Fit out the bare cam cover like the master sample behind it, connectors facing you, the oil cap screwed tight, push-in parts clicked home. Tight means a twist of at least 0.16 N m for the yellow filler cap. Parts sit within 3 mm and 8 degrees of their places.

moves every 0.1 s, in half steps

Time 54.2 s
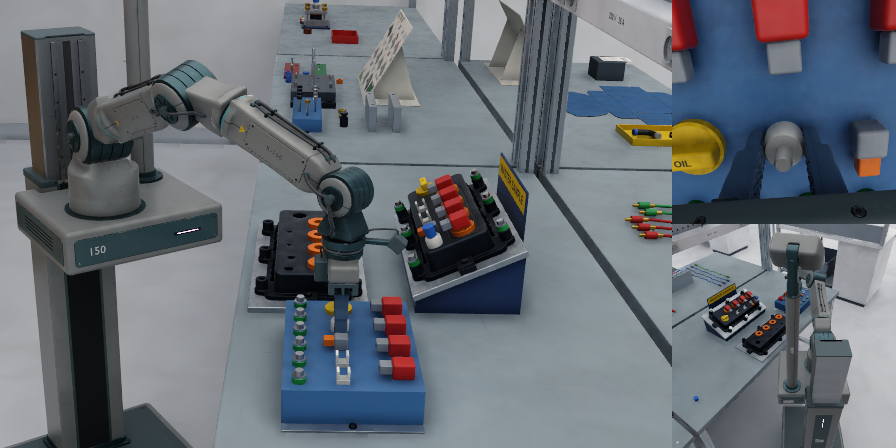C521 R508684598500600500503500400028e439601648

R500482500
R498462502
R492442513
R486434531
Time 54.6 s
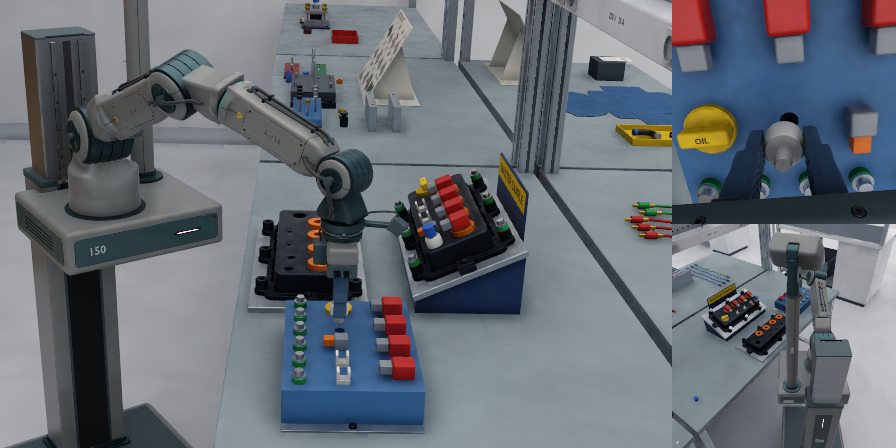C521 R507675600500600500503500400028e438597649

R475446560
R466468587e454412535
R458488602
R456498604
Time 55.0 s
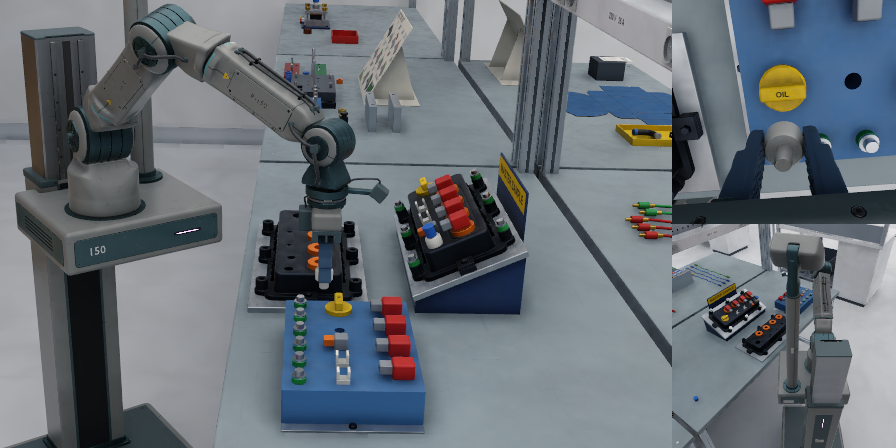C521 R500669618501600500503500400028e429579657

R458504606
R458506606
R458508606
R458508604
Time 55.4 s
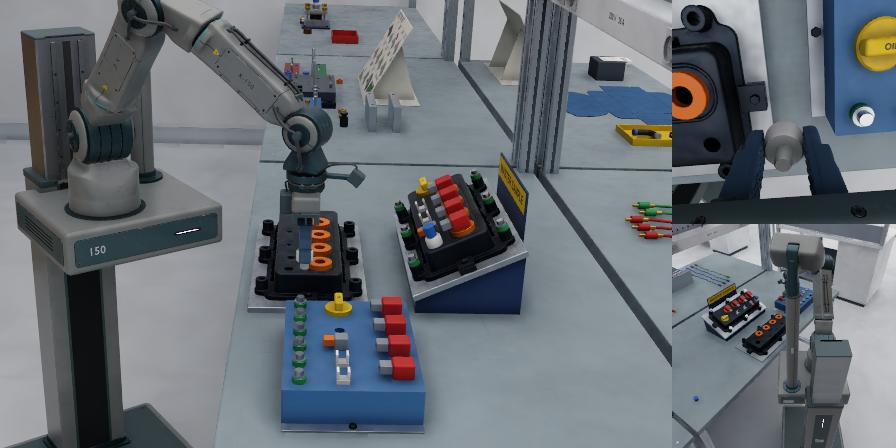C521 R491671641501600500503500400028e423566668

R460514600
R463518592
R475522564
R486522535
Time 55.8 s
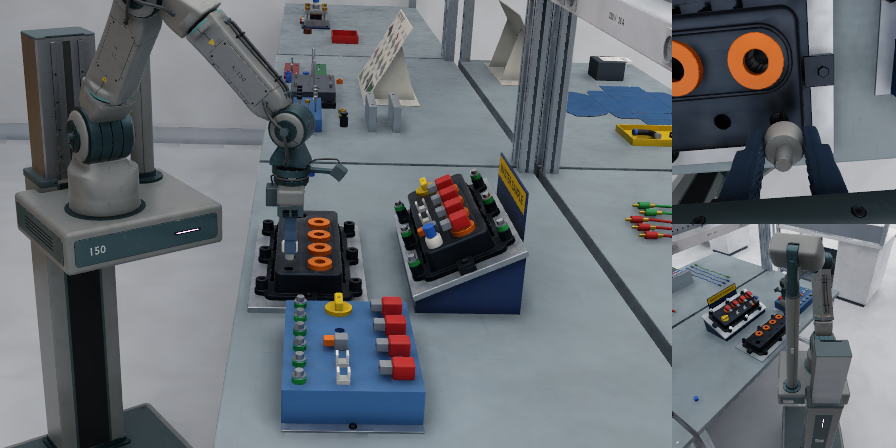C521 R485675657500600500503500400028e420559677

R494516513
hold
hold
hold
hold
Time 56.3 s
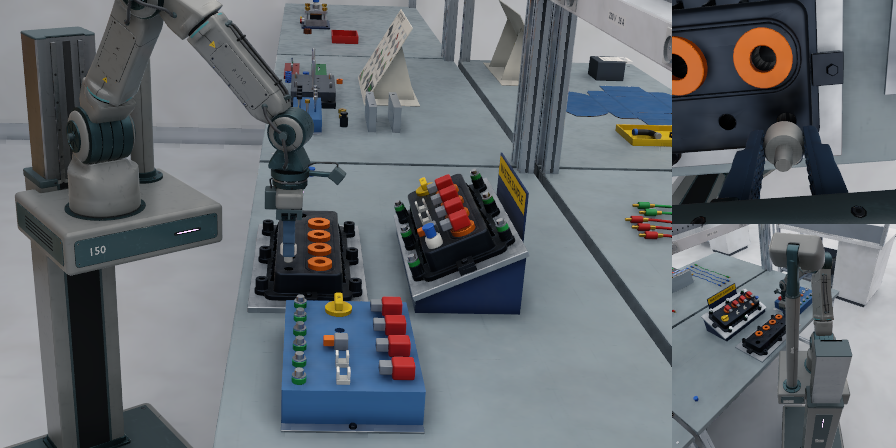C521 R484676658500600500503500400028e420560677

hold
R500510496
R503522494
R502526496
R502524500
